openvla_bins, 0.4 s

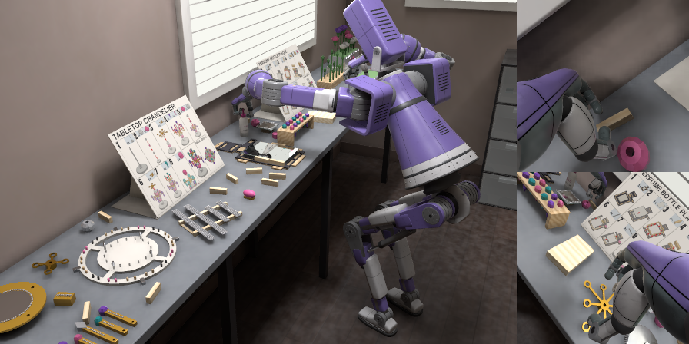R 450 -413 2309, 3 89 45, -100 -2 10, 39, tips 15 10 116, 15 84 117, 6 43 74, -10 40 66. L -64 -246 2271, 11 87 49, 82 20 -54, 12, tips 17 -27 106, 18 -64 108, 6 -43 73, -10 -40 66. Base. Camera 827, -3 -89 -45

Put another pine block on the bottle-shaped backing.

128 128 128 128 128 128 104 128 128 128 128 128 128 128 128 128 128 128 128 128 140 143 128 128 128 29 128 126 128 128 127 128 129 128 128 128 128 129 128 128 128
